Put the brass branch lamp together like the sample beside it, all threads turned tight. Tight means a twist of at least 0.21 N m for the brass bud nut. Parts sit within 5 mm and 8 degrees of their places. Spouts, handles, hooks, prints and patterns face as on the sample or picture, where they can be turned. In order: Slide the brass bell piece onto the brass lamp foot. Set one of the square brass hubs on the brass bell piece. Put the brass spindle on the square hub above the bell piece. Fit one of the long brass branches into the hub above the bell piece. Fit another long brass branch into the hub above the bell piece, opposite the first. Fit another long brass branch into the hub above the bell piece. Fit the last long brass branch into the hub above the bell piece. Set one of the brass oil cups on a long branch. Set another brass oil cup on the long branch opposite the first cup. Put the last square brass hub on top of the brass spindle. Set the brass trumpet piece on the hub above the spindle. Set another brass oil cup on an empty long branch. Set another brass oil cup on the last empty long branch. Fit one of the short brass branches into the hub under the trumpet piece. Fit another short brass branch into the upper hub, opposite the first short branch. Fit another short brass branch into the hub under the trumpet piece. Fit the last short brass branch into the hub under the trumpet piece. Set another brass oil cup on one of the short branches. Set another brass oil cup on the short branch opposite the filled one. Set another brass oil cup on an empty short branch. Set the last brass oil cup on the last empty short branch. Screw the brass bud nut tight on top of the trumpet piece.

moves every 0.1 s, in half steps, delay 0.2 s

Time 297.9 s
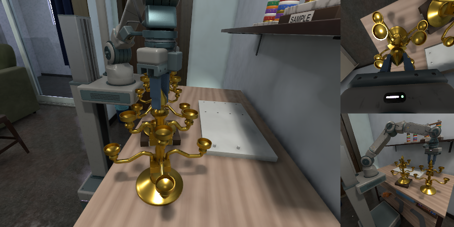C527 R498542342501600500545500589031e478465427

hold
R502500503502500499510
R502500503502500499509
R501500502500496500500
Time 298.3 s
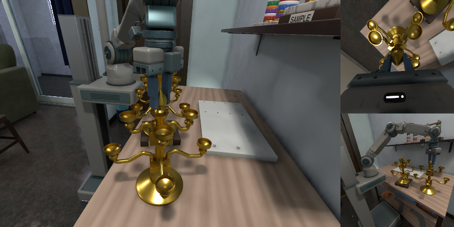C527 R498542342501600499563500577031e480466427

R500500500500476500500
R500500500500450500500
R498500501500422500500
R497500499500402500500
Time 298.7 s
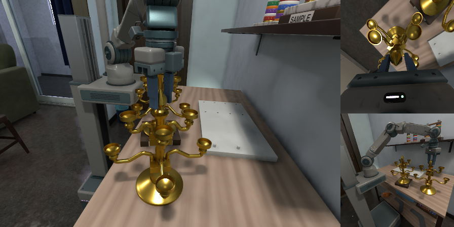C527 R498542343501600500558499581040e480466427

R497500499500392500500
R497500499500390500500
R498500501500388500500
R500498500499388498500
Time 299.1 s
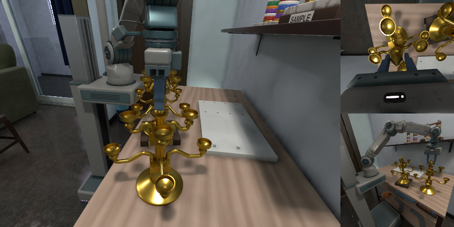C527 R498542343501600500495500600040e475464425

R500500500499390498500
R498500501500390500500
R500500500500388500500
R499500498500388500500
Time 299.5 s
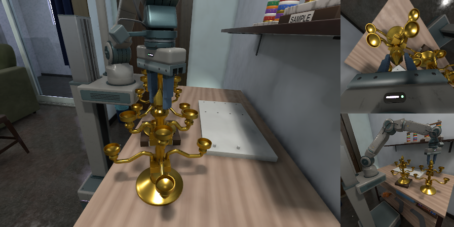C527 R498542343502600500424501565040e470462424

R499500498500390500500
R500500500500390500500
R500498500500388500500
R500498500500388500500
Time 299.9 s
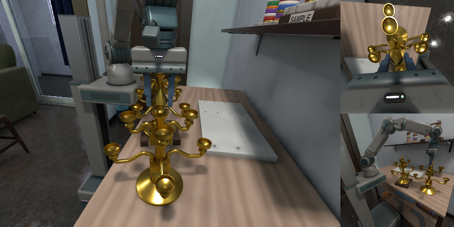C527 R497542343501600500401501489040e466462421

R502500499499390498500
R502502499499390498500
R500500500500388500500
R500500500500388500500
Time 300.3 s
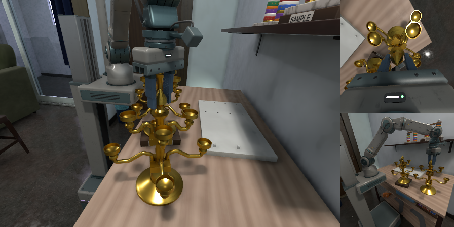C527 R498542342501600500440501420040e461462419

R502500499500390500500
R500500500500390500500
R500500500499388498500
R501500502499388498500
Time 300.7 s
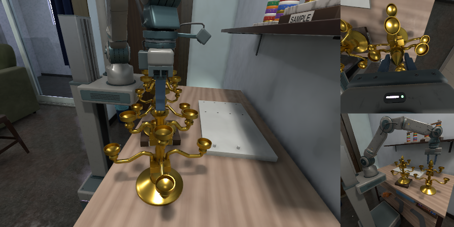C527 R498542342501600500517500402040e457463417

R501500502500390500500e472506487
R503500501500390500500
R500500500499404498500
R500500500499422498500
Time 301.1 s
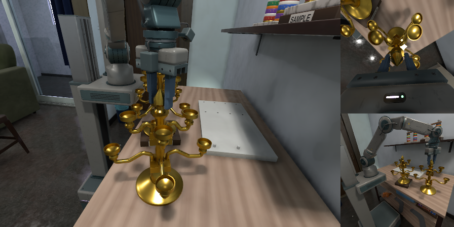C527 R498542343501600500584499446040e452463415

R501500502500452500500
hold
R500500500
R498500501500502500460
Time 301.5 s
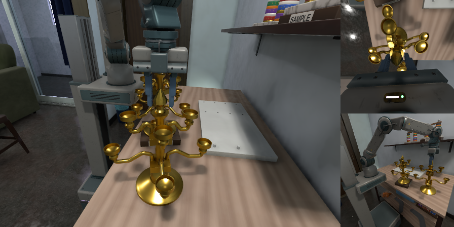C527 R498542342501600500600499500040e448464413

hold
hold
hold
hold
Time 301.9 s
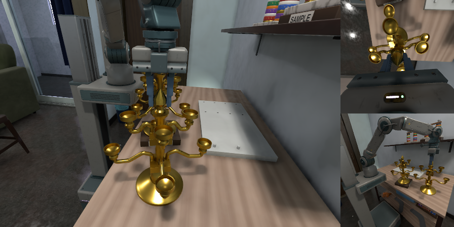C527 R498542342501600500600499500031e448464413

R502500499500522500500
R502500499500550500500
R502500499500578500500
R502500499500598500500
R502500499500610500500
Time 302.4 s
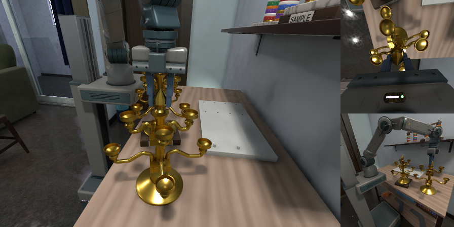C527 R498542342501600500599499484031e449464413

R502500499500612500500
R502500499501612502500
R500500500501612502500
R500500500501612502500
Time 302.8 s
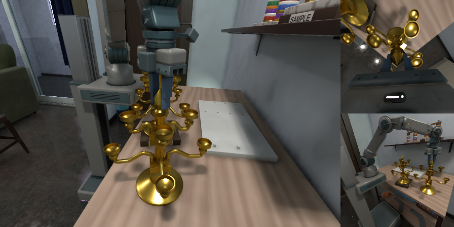C527 R498542342501600500560499420031e453463416

R500500500501612502500
R498500501501612502500
R498500501503612501500
R498500501503610501500
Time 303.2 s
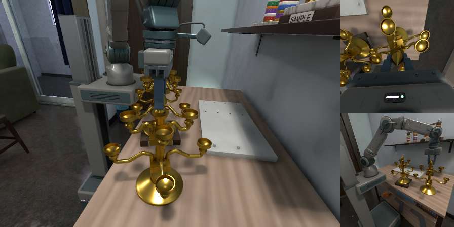C527 R498542342501600500482500402031e459462418

R498500501503610501500
R499500503503612501500
R499500503500612500500e514500507
R499500503500612500500
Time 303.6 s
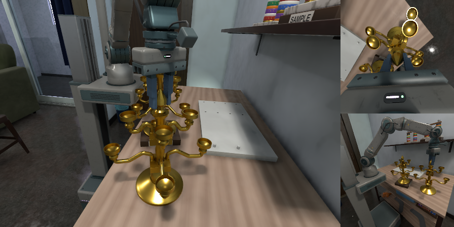C527 R498542342501600500416501445031e464462420

R499500503500610500500
R499500503503610501500
R501500504503612501500
R501500504500612500500
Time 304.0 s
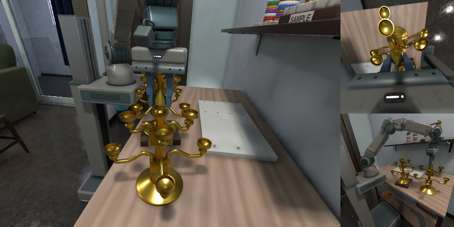C527 R498542342501600500403501524031e467462422

R501500504501610502500
R501500504501610502500
R502500503501612502500
R502500503503612501500
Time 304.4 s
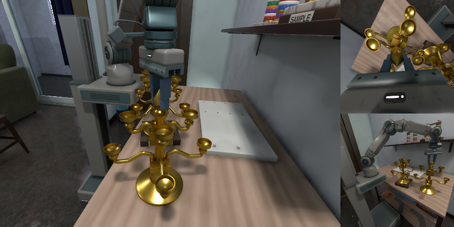C527 R498542342502600500451501587031e472463424

R502500503503610501500
R502500503503596501500
R502500503500578500500
R504500502500548500500
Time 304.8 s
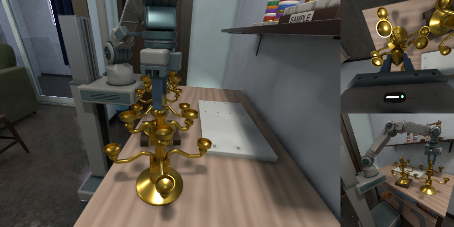C527 R498542342501600500530500595031e478465426

hold
hold
R501500502500500500500
hold
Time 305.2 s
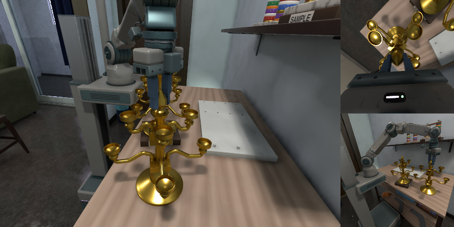C527 R498542342501600500564500577031e480466427

hold
hold
R501500502500498500510
R501500502500498500509
hold
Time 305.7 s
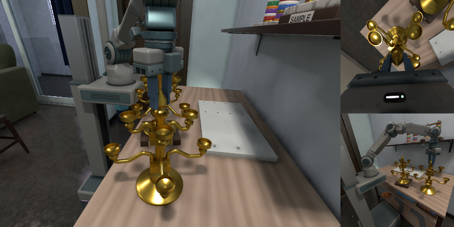C527 R498542342501600500564500577031e480466427

R500500500500482500500
R500500500500456500500
R500500500500430500500
R498500501500408500500
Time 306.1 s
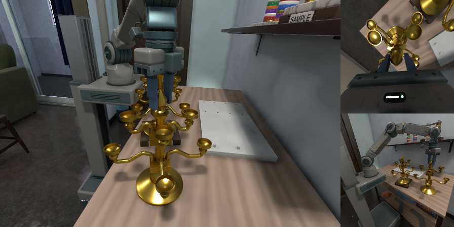C527 R498542343501600500560499580040e480466427

R498498501500396500500
R498498501500392500500
R500500500500392500500
R500500500500392500500
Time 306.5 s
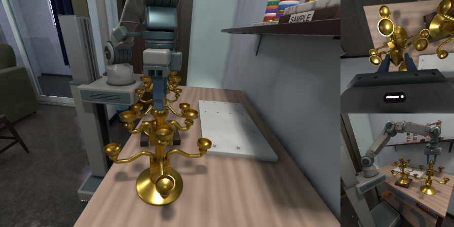C527 R498542343501600500502500600040e476464426

R500500500499392498500
R500500500499392498500
R498500501500392500500
R499500498500392500500
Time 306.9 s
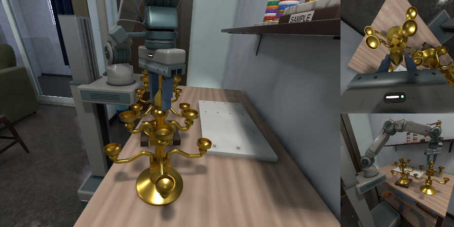C527 R498542343501600500430501571040e471463424

R499500498500392500500
R499498498500392500500
R500498500500392500500
R500500500500394500500
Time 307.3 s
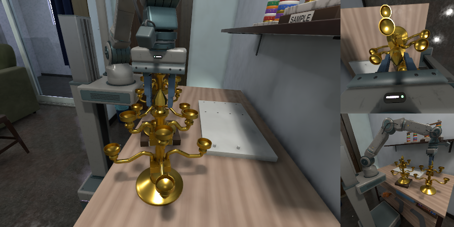C527 R498542343501600500400501500040e466462422

R500500500500394500500
R502500499500392500500
R502500499499392498500
R500500500499392498500
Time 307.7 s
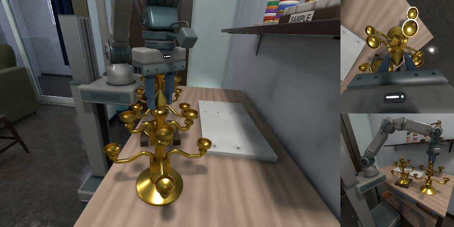C527 R498542342501600500430501429040e462462420

R500500500500392500500
R502500499500392500500
R502500499500392500500
R501500502500392500500
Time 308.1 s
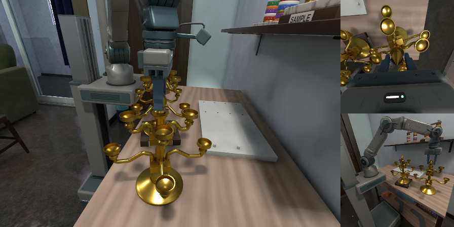C527 R498542342501600500502500400040e458462418

R501500502499404498500
R501502502499422498500
R500500500500448500500
hold
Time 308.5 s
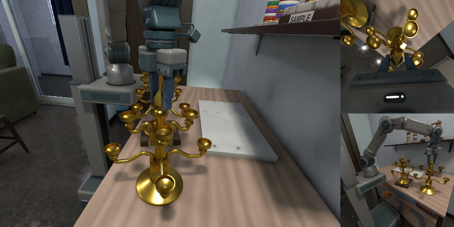C527 R498542342501600500571499429040e454463416

R500500500500496500500
R498500501500500500460
hold
hold
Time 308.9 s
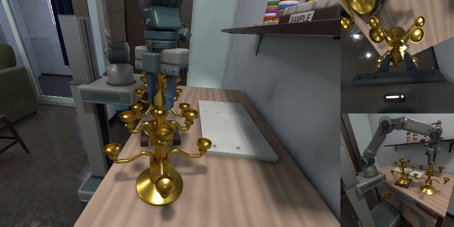C527 R498542342501600500585499448040e452463415

hold
hold
R502500499500516500500
R502500499500540500500e501500502
R502500499500564500500
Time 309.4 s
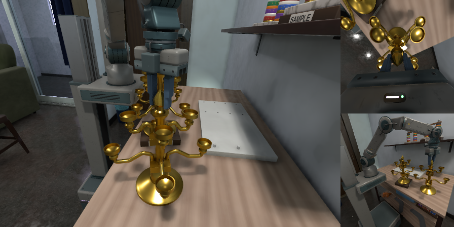C527 R498542343501600500585500448031e452463415

R501500497500584500500
R501500497500596500500
R499500498500600500500
R499500498501602502500
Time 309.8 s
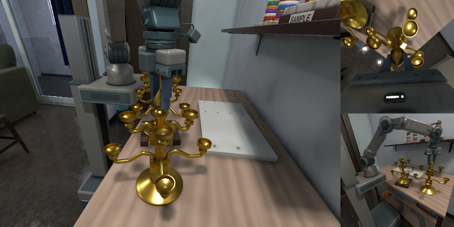C527 R498542342501600500556500417031e454463416

R499500498501602502500
R498500501501600502500
R498500501501598502500
R498500501501598502500
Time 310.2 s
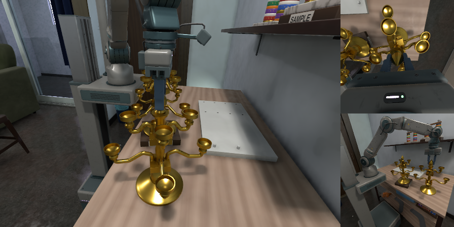C527 R498542342501600500486500401031e458462418

R498500501501600502500
R498500501501600502500
R498500504501598502500
R498500504500598500500
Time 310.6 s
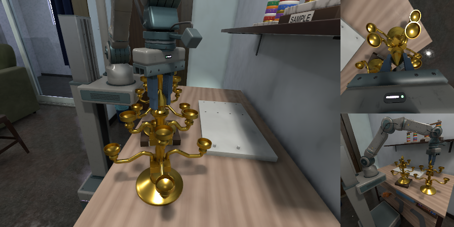C527 R498542342501600500424501435031e463462420

R498500504500600500500
R498500504503600501500
R499500506503598501500
R501500504500594500500
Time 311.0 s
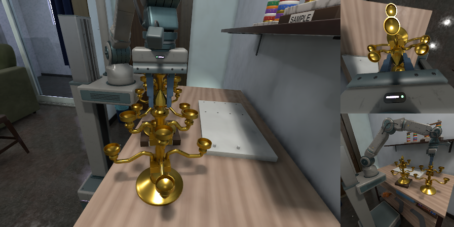C527 R498542342501600500400501503031e467462422

R501500504500588500500
R501500504501576502500
R501500504501564502500
R501500504500550500500
